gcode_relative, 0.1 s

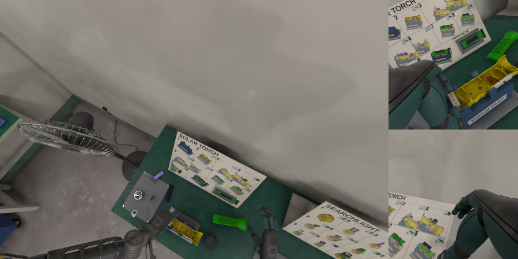R 164 -240 1026, 72 26 -64, 69 -31 65, 80, tips 15 -1 124, 21 94 125, 4 95 125, -12 95 122. L 97 104 888, -10 -17 -98, -85 52 0, 20, tips 16 -22 106, 18 -69 108, 6 -45 64, -10 -43 57. Base. Head 6 69. Camera 216 6 1790, 36 4 -93, 10 -99 0

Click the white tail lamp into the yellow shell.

T1 G91 G1 X0.0 Y0.0 Z0.0 A0.0 B0.0 C0.0 S80.0
T2 G91 G1 X0.0 Y0.0 Z0.0 A0.0 B0.0 C0.0 S25.9
T2 M100 (thumb) -1.0 3.7 -0.3
T2 M100 (index) -0.8 -6.7 -0.2
T2 M100 (middle) 0.0 0.0 2.1
T2 M100 (ring) 0.0 1.1 1.0
